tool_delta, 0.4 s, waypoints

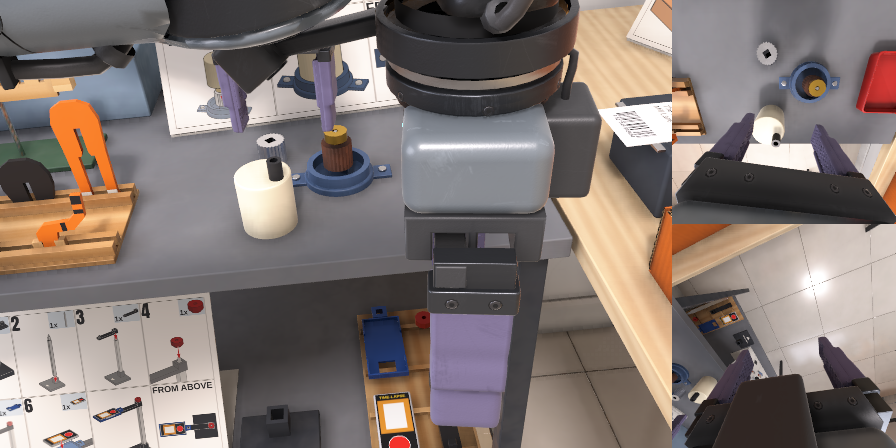R 42 230 228, 0 100 0, -12 0 -99, 94. L -78 299 585, 0 100 1, 99 0 -13, 80. Base. Camera 409, -5 60 80, 100 8 0

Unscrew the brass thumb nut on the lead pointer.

R500500500 L553539532500499533458 B500500500
